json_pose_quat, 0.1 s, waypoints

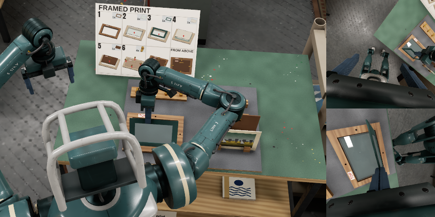R 393 -267 134, -30 15 -94, -85 41 34, 1. L 415 28 441, 0 0 -100, 0 -100 0, 110. Base. Camera -490 67 1484, 54 -24 -80, -38 -93 2
{"right": {"position": [0.393, -0.267, 0.134], "rotation": [0.091, 0.522, -0.836, -0.144], "gripper": 0.001}, "left": {"position": [0.415, 0.028, 0.441], "rotation": [0.000, 1.000, 0.000, 0.000], "gripper": 0.110}, "base": [0.000, 0.000, 0.000]}

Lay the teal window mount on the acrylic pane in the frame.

{"right": {"rotation": [0.093, 0.523, -0.835, -0.145], "gripper": 0.043}, "left": {"position": [0.415, 0.029, 0.440]}, "base": [0.000, 0.000, 0.001]}
